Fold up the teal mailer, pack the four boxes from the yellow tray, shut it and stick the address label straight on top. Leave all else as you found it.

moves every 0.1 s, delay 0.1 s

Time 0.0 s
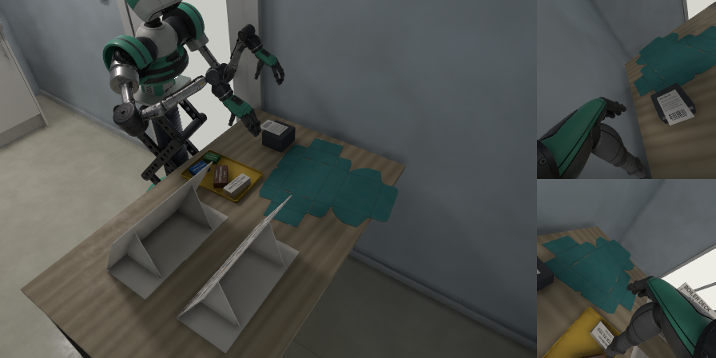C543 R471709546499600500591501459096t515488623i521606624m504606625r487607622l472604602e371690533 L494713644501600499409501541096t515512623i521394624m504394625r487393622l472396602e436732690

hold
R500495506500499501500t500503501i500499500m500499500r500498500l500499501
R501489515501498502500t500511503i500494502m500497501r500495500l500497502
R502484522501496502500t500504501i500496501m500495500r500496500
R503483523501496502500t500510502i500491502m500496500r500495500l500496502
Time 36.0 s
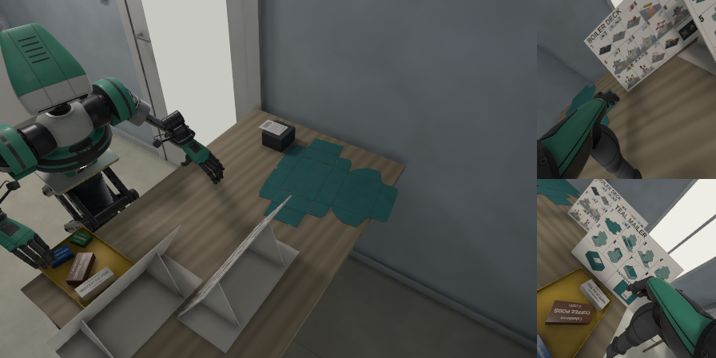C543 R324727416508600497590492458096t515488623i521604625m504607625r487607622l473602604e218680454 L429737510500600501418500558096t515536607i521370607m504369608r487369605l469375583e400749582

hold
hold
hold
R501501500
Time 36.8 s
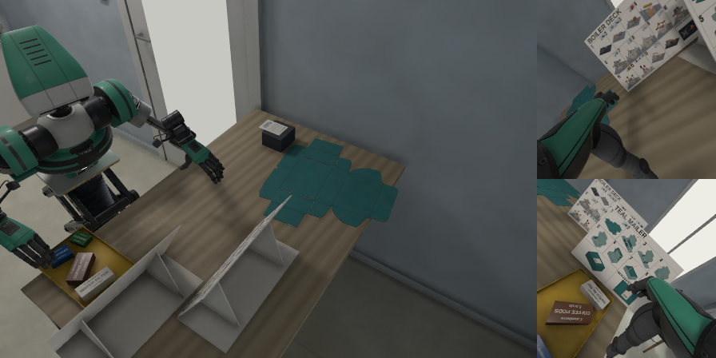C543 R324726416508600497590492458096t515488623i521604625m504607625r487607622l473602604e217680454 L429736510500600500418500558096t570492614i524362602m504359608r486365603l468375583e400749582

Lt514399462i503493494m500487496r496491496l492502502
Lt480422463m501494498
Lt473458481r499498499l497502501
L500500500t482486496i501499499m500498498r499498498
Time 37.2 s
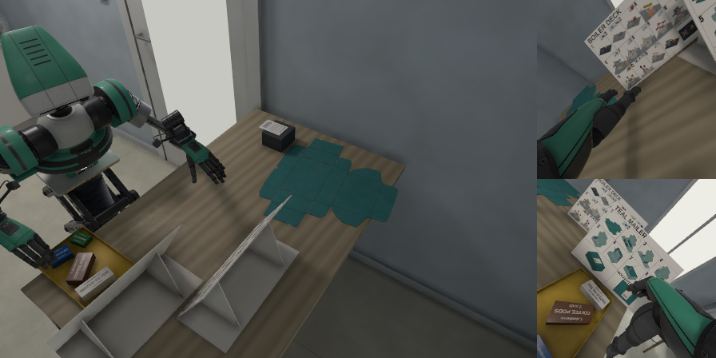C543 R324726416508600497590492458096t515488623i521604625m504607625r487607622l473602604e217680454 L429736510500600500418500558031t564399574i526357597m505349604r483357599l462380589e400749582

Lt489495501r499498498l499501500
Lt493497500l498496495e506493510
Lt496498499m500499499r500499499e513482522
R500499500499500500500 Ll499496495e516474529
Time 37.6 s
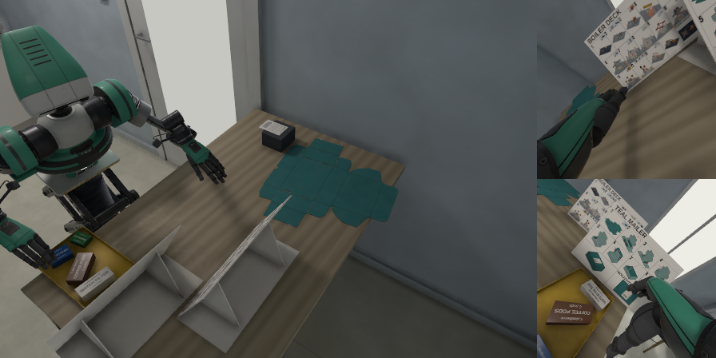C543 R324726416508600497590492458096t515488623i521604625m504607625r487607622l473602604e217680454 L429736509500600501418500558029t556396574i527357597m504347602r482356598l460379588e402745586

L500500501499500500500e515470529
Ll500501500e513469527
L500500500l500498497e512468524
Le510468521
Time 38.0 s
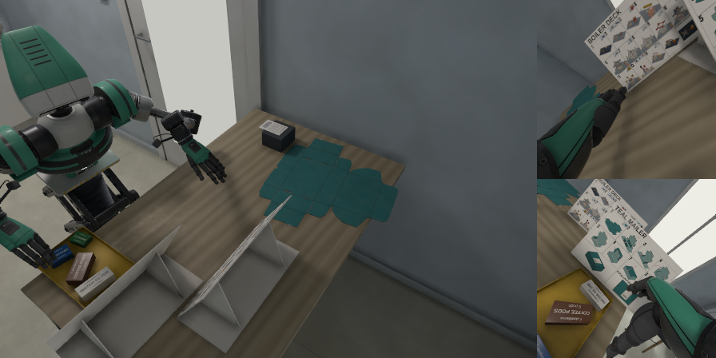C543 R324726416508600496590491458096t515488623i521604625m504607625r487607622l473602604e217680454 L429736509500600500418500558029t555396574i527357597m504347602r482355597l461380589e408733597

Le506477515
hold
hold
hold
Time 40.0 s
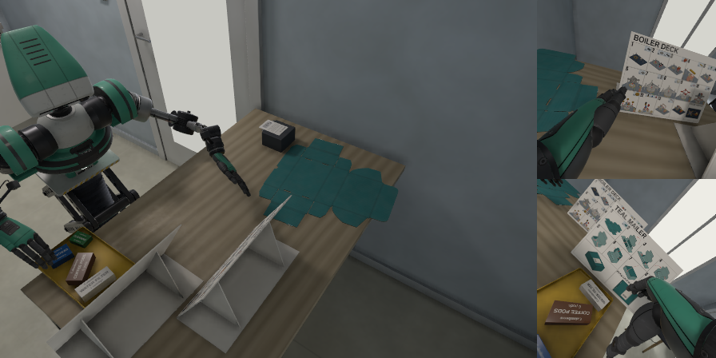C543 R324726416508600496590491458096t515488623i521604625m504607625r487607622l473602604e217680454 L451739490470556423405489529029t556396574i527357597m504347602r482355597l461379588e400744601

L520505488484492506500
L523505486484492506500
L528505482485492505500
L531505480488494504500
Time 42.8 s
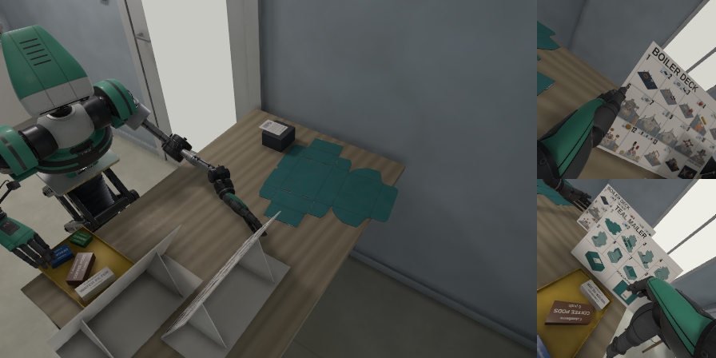C543 R324726416508600496590491458096t515488623i521604625m504607625r487607622l473602604e217680454 L461744446477530408403486520030t555396574i526355595m504347602r482355597l461379588e397747561

L488500476i501502502
L488500476i501502502
L487499476
L488499476i500503503e498493485
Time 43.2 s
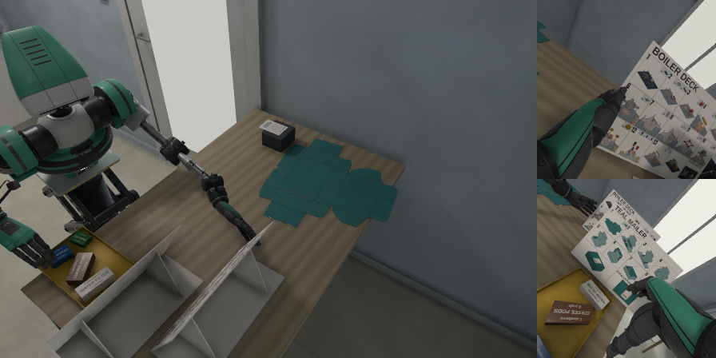C543 R324726416508600496590491458096t515488623i521604625m504607625r487607622l473602604e217680454 L456744437477530408403486520030t555396574i527356596m504347602r482355597l461379588e395746555

L490499480e501492489
L493500484e501493492
L493500487i501502502e499495491
L493499488
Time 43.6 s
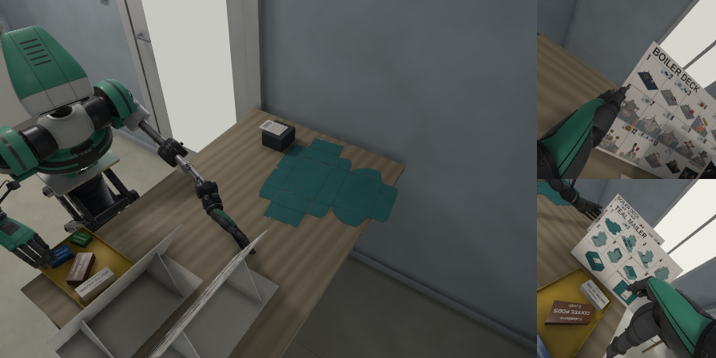C543 R324726416508600496590491458096t515488623i521604625m504607625r487607622l473602604e217680454 L453744430477530408403486520029t555396574i526358598m504347602r482355597l461379588e395743550

L496499493
hold
hold
hold
L497499511i500500501e504506514
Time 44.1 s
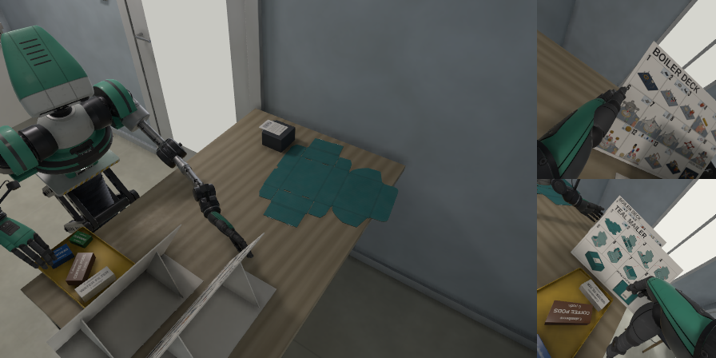C543 R324726416508600496590491458096t515488623i521604625m504607625r487607622l473602604e217680454 L452744428477530408403486520028t555396574i527359599m504347602r482355597l461379588e395742549

L491497522e504513526
L480495528i500498499
L471490528i500498498l500501500
L465489528
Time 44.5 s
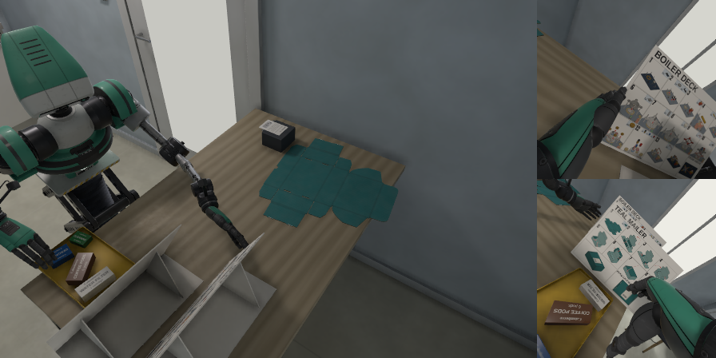C543 R324726416508600496590491458096t515488623i521604625m504607625r487607622l473602604e217680454 L445742438477531408403486519029t556396574i527357598m504347602r482355597l461380588e394750560

L467488527501501499500i500499498l499498497
L481491523506504497500i500500499l499496495
L498493518512506494500
L507494516515507492500
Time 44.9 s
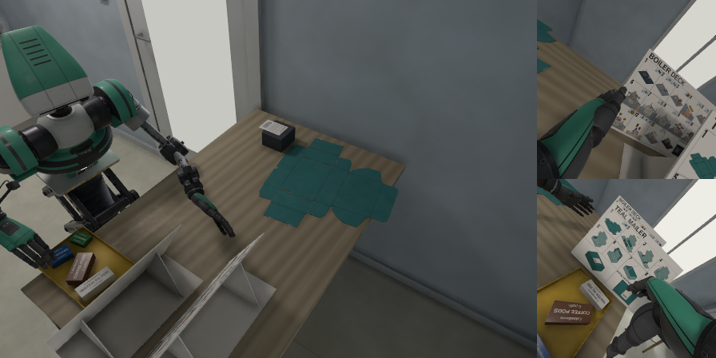C543 R324726416508600496590491458096t515488623i521604625m504607625r487607622l473602604e217680454 L437739448476539411403489522029t555396574i527357596m504347602r482355597l461380589e395752569

R500500500 L508495515516507491500
L508495516516507491500e519479509
L507495516515506491500e517479508
L507495516515506490500
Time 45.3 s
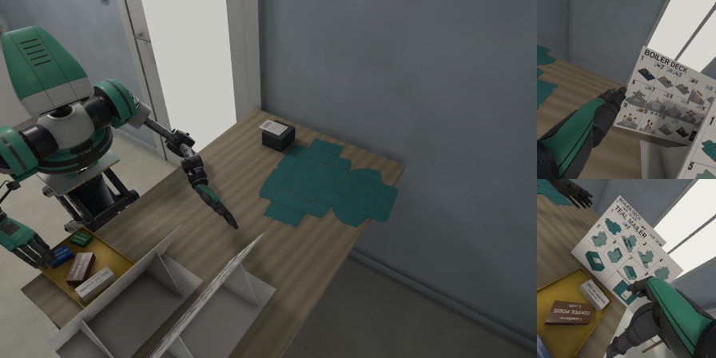C543 R324726416508600496590491458096t515488623i521604625m504607625r487607622l473602604e217680454 L440738453474558423404495528030t556396574i527356596m504347602r482355597l461380588e402744572

L506495515515506490500
L507496515515505490500
L507496515515504489500
L506496515515504489500
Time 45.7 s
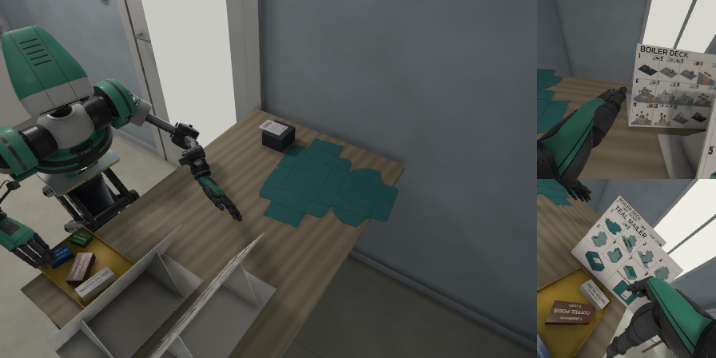C543 R324726416508600496590491458096t515488623i521604625m504607625r487607622l473602604e217680454 L443737460479576438406503534030t555396574i527356596m504347602r482355597l461380588e407737573

L505495515515504489500
L506496515515504488500
L506496515514504488500
L506497515514503488500
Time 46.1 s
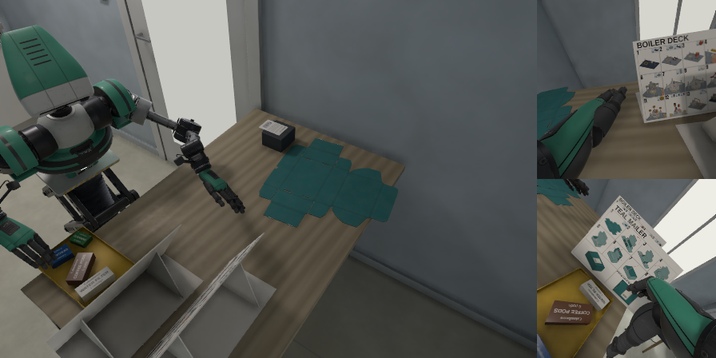C543 R324726416508600496590491458096t515488623i521604625m504607625r487607622l473602604e217680454 L446736467491589456409511541030t556396574i527356596m504347602r482355597l461379588e410732574

L505496515514503488500
L505497515514502487500
L505497515514502487500
L505498516513502487500
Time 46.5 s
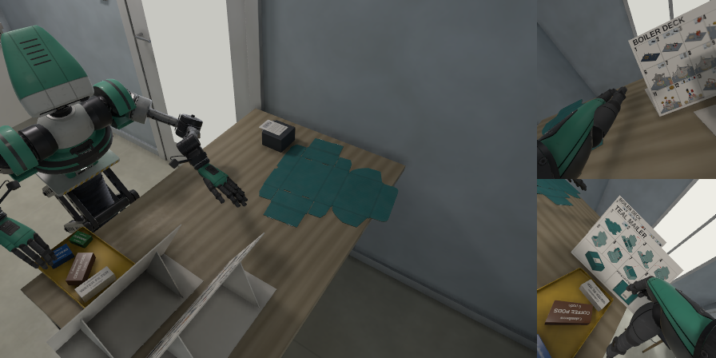C543 R324726416508600496590491458096t515488623i521604625m504607625r487607622l473602604e217680454 L449735474507596474413518546030t555396574i527356596m504347602r482355597l461379588e411728576

L505498515512501488500
L503499510508500492500
hold
hold
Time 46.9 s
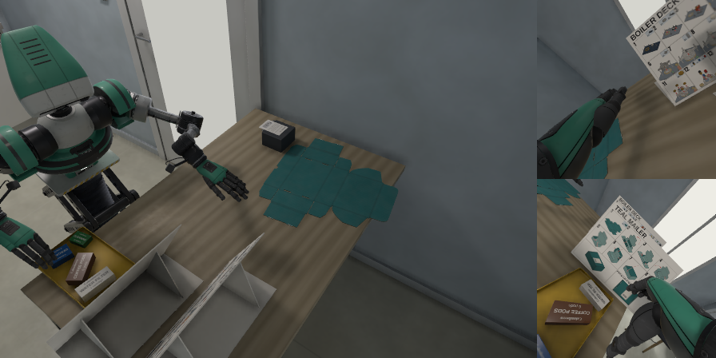C543 R324726416508600496590491458096t515488623i521604625m504607625r487607622l473602604e217680454 L451735479520597487417524550030t556396574i527356596m504347602r482355597l461379588e412727577

hold
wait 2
B501506502
B503516505
B504528509
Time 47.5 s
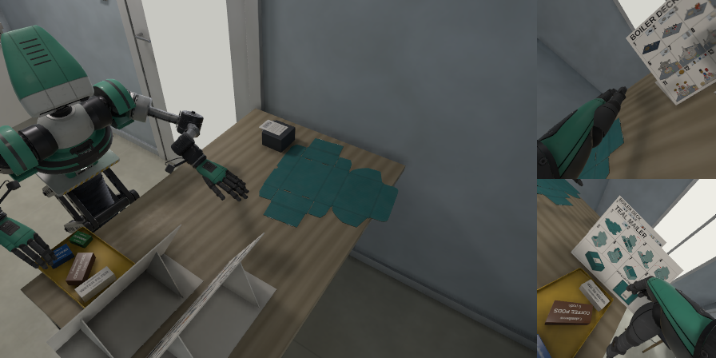C543 R325726416508600496591491459096t515488623i521604625m504607625r487607622l473602604e220680455 L452734480521597488417524550030t556396574i527356596m504347602r482355597l461379588e414727579

B506539513
Ll500501500 B507550516
B508558519
Ll499498497 B509563521
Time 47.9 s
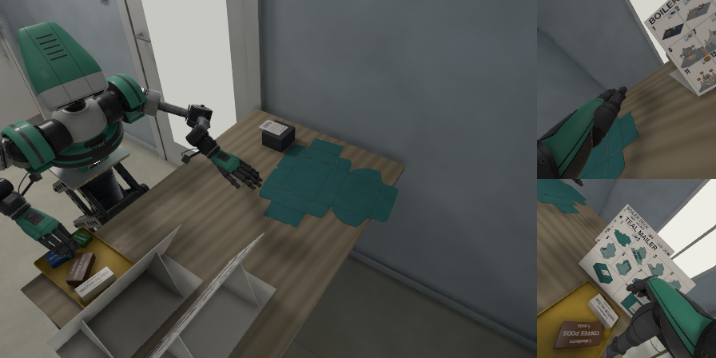C543 R343726430508600497592491462096t515488623i521604625m504607625r487607622l473602604e238680465 L468735498521597489415524547030t556396574i527356596m504347602r482355597l461381589e427727598

Ll499496495 B510567522
B510569523
B509569523
L500499501 B509566522
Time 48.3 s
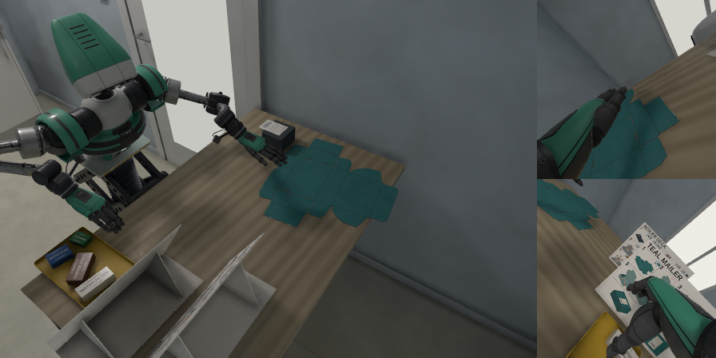C543 R371726452508600497594491468096t515488623i521604625m504607625r487607622l473602604e265680480 L491735528521597490412524541030t556396574i527356596m504347602r482355597l460380589e444727625

B509562520
B508554518
B507545515
B505534511
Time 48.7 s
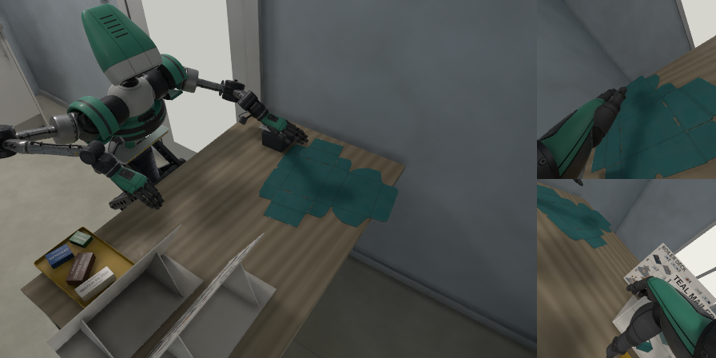C543 R397726475508600497596492474096t515488623i521604625m504607625r487607622l473602604e285680494 L512735558522597491410523536030t555396574i527356596m504347602r482355597l460380588e457727648

B503523507
hold
hold
hold
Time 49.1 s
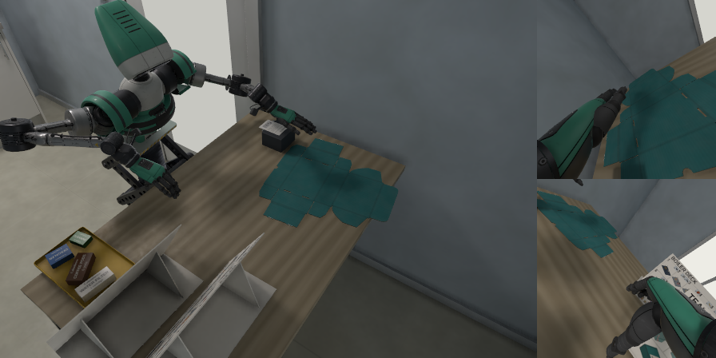C543 R402726481508600497596491475096t515488623i521604625m504607625r487607622l473602604e290680498 L516735565522597491409524535030t555396574i527356596m504347602r482355597l460380588e460727654

hold
hold
hold
hold
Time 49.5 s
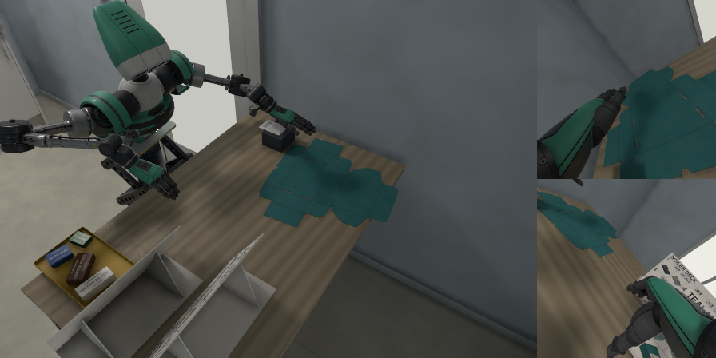C543 R402726480508600497596491475096t515488623i521604625m504607625r487607622l473602604e290680498 L516735565522597491409524535030t555396574i527356596m504347602r482355597l460379588e460727654

hold
hold
R500505500e501505500 L500505500e496520491
R501512500e502511500 L501513500e492542481
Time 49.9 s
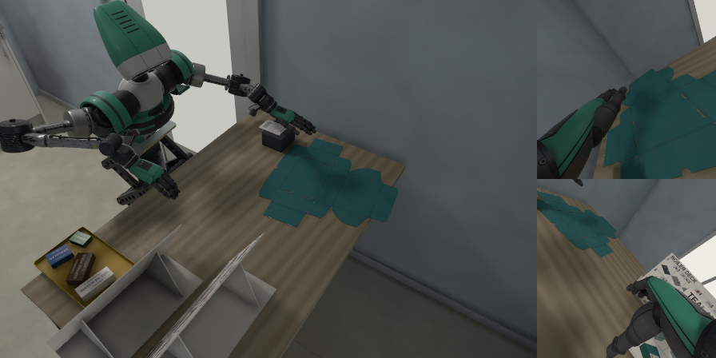C543 R401726480508600497596491475096t515488623i521604625m504607625r487607622l473602604e290680498 L515735564522597491409524535030t555396574i527356596m504347602r482355597l460379588e459729653

R501516500e502515501 L500518499e490552475
R500510500e500512502 L500511499e490544474
L499501500e491527478
L499496502e494511488
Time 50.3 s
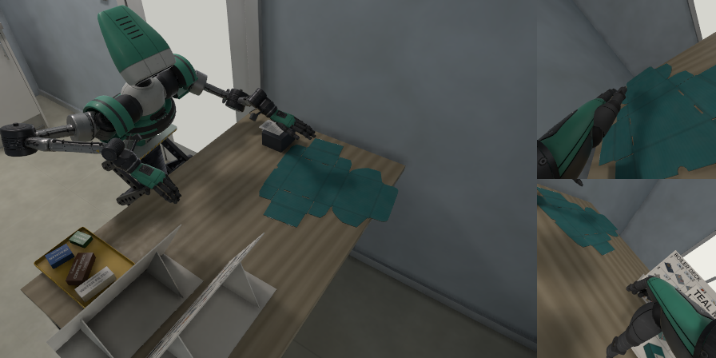C543 R402731479508600497596491475096t515488623i521604625m504607625r487607622l473602604e290685499 L516740564522597491409523535030t556396574i527356596m504347602r482355597l460379588e455746643

R499498501
hold
hold
Lt500500501i500501502m500500501
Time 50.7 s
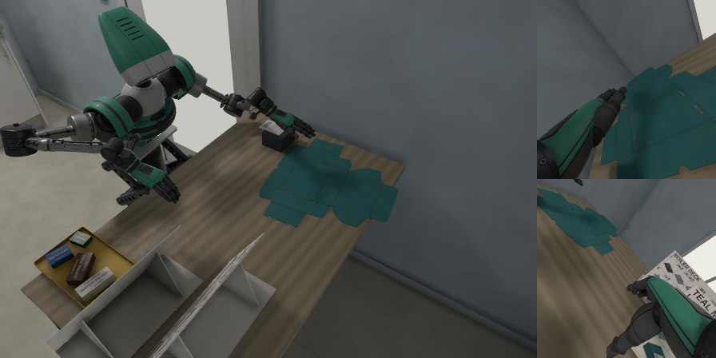C543 R401731480508600497596491475096t515488623i521604625m504607625r487607622l473602604e290685499 L515739565522597491409524535030t556396574i527356596m504347602r482355597l460379588e454747642

Lt500504505i501505506m500513511r500505506l500501500
Lt497511512i501518516m500569524r502537522l501515511
Lt490517516i502523518m501606493r506589511l509557514
L500500500t480520514i501525517m501590448r507599465l516580483
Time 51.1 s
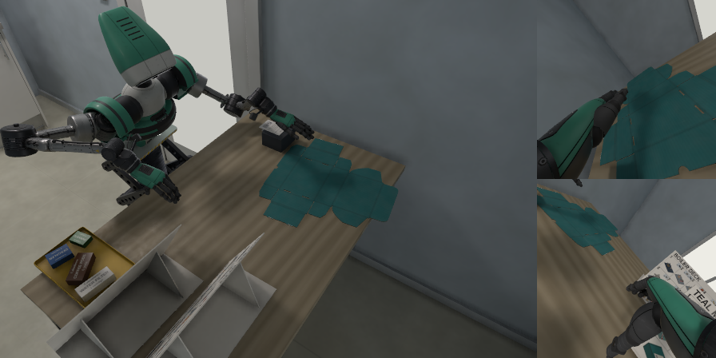C543 R401731480508600497596491475096t515488623i521604625m504607625r487607622l473602604e290685499 L515739565522597491409524535008t553403583i528368608m504392625r484380615l461390597e454747642

Lt482516510m501543444r505563440l515561454
Lt489507502i500510505r502517452l510524457
Lt495503500m500500493l503502481
Lt499502500m500500495r500499495l501500495
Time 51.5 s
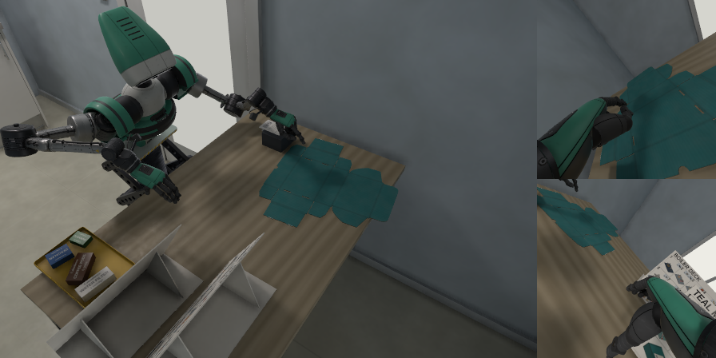C543 R401731480508600497596491475096t515488623i521604625m504607625r487607622l473602604e290685499 L515739565522597491409524535000t534420594i529389621m505460568r490463562l478463559e454747642

Rt503501500i500503499 Lt500502501l500499496
Rt526515502i501509496m500506499r500502499 Ll500500498
Rt553546493i503525486m500517496r499511496l497506497 Lt500501500l500500498
Rt556574474i504532478m500533488r498521490l494509494 Ll500500499
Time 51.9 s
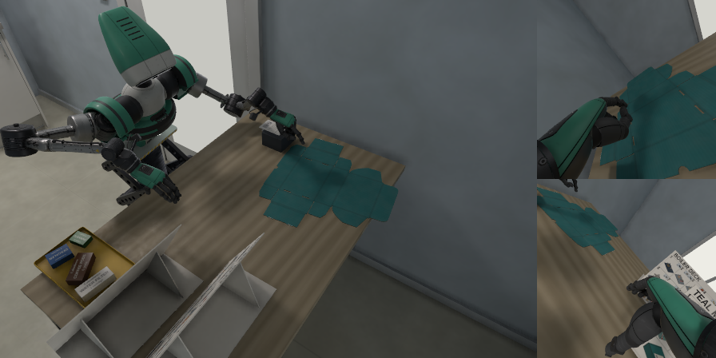C543 R401731480508600497596491475096t531496625i522609623m504610625r487608621l473602604e290685499 L515740565522597491409524535000t533422595i529390621m505460564r490462559l478463556e454747642

Rt526588456i504529478m501533484r496530482l491514489
Rt489574458i503516486m501522486l490517484
Rt477544473i502507492m500511491
Rt486515491i501501499m500505495r499504496l496508491
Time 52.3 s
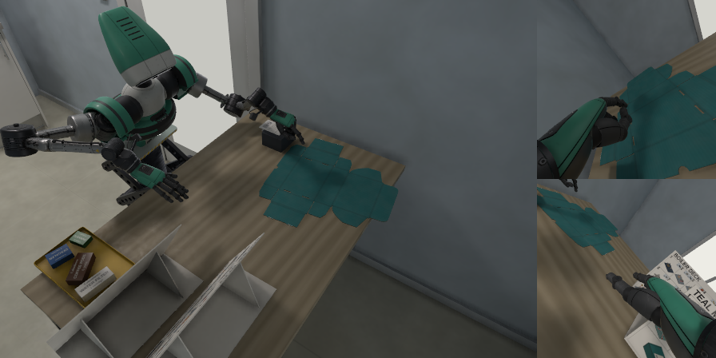C543 R401731480508600497596491475032t569595578i526638603m505646609r483639604l463617593e290685499 L515740565522597491409524535000t533422594i529390621m505460564r490462559l478463555e454747642

Rt494500503i501499501m500486510r500496503
Rt495491512i502489509m500435519r502457519l501486510
Rt487484517i502479515m501398488r506410502l509443513
Rt478480515i502482512m501414445r507407456l516421483
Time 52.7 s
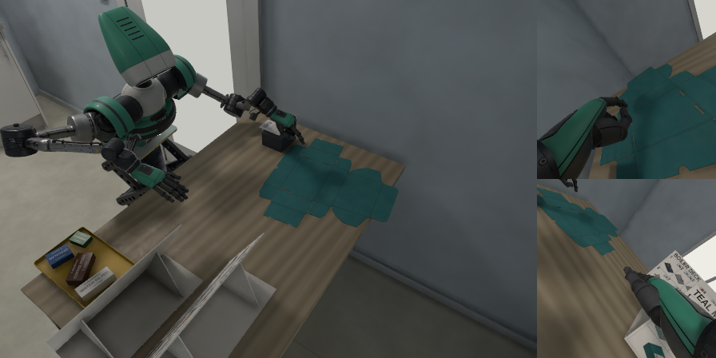C543 R401731480508600497596491475005t556597583i528630611m504605626r484613618l462610598e290685499 L515740565522597491409524535000t533422594i529390621m505460564r490462559l478463555e454747642

Rt479485508i501485507m501459442r504445439l513438454
Rt488494501i500494502r501488457l510478453
Rt497498501i500498499m500501491
Rt500498501r500501496l501501493
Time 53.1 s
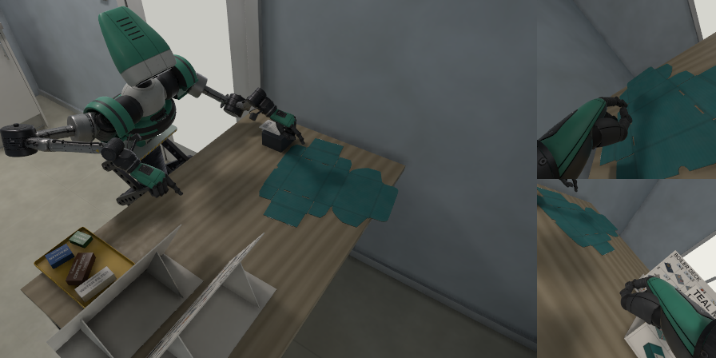C543 R401731480508600497596491475000t533580594i528608623m505540565r490537560l478537557e290685499 L515740565522597491409524535000t533422594i529390621m505460564r490462559l478463555e454747642

R507502501i501502498 L503501502
R527507504500500499500t500498500 L512506508500499500500
R545512507499500498500i500501500l500500499 L521510514
R554515507499501497500t499499500 L526512516500499500500
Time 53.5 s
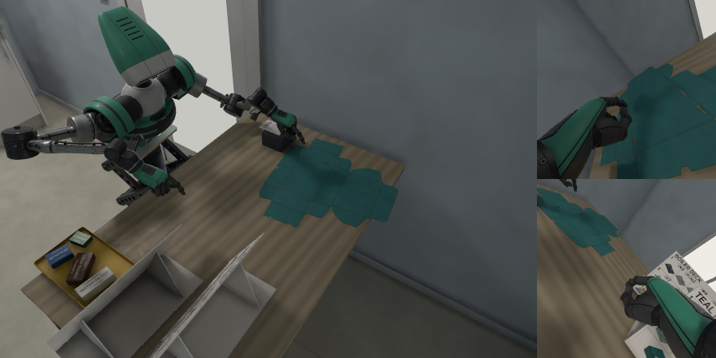C543 R408733481509600497596491475000t534578595i529610621m505541564r490538559l478537555e298692490 L518741567522597492409524534000t533422594i529390621m505460564r490462559l478463555e454747644

R554514507500502497500t499500500e560580464 L526512517500498500500
R553514506500502497500e565578477 L524511517
R553513508499501497500e566563490 L524511517500499500500
R553513509498501497500e562546499 L525510517500498500500
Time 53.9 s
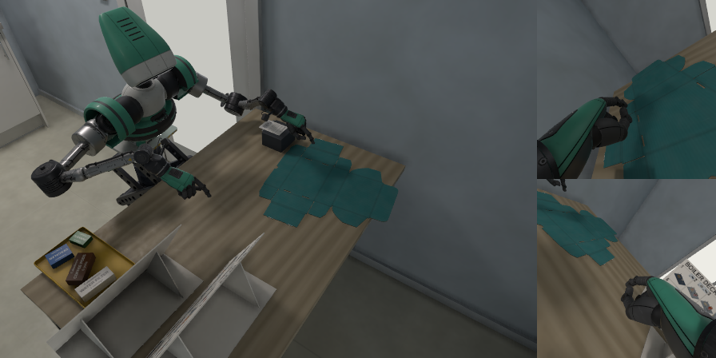C543 R430739483512599497596487474000t533578594i529610621m505541564r490538559l478537554e323721479 L529746573522597492408523532000t533422594i529390621m505460564r490462559l478463555e455747647

R554514509498501497500e558534504 L524512517
R554514508498501497500 L524511517500498500500
R554514508499501497500 L525511516
R553514508499501497500 L525510516
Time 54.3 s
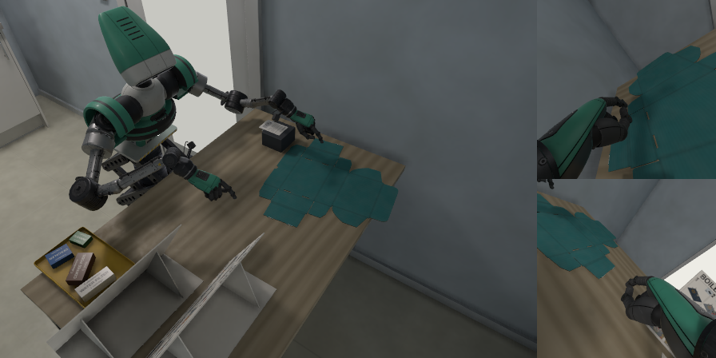C543 R452744486516599496595484473000t533578594i529610621m505541564r490538559l478537554e346733481 L539751580521597493407523530000t533422594i529390621m505460564r490462559l478463555e455745649

R553514508499501497500 L524511516500498499500
R553514507498501497500 L523511516
R553514507498501497500 L523511514500498500500
R553514507498501496500 L522512512
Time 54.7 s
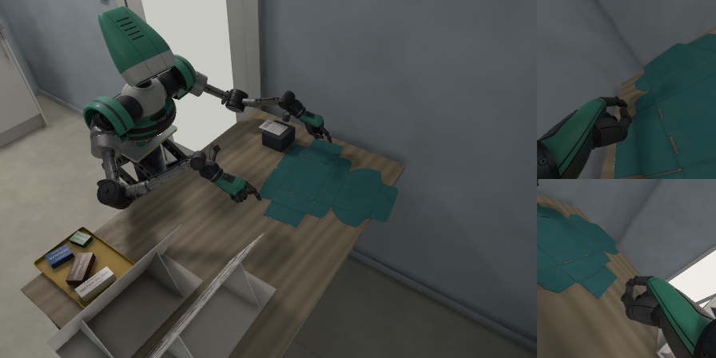C543 R477751489519598495594481472000t533578594i529610621m505541564r490538559l478537554e365736488 L551756587522597494407523528000t533422594i529390621m505460564r490462559l478463555e456744648

R553513508499501496500 L520513509500499500500
R553514507499501496500 L518514506
R551514506 L517514504
R546517503498501497500 L515515501
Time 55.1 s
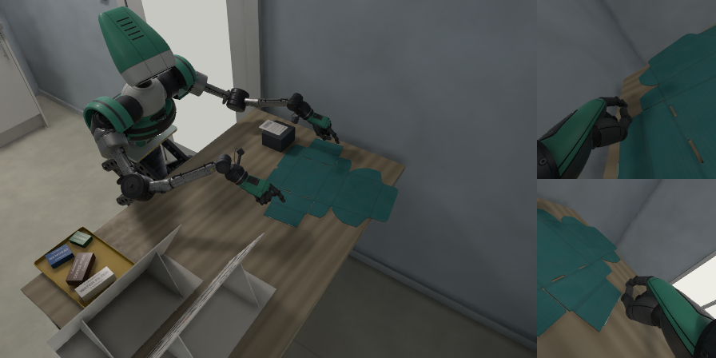C543 R496756491522597494593477471000t533578594i529610621m505541564r490538559l478537554e382735498 L558761589521598494406522527000t533422594i529390621m505460564r490462559l478463555e458741646

R540519500 L514515498500499499500
R533523496e526487523 L512516496
R527525493e523484522 L511515495
R522525489 L510516495
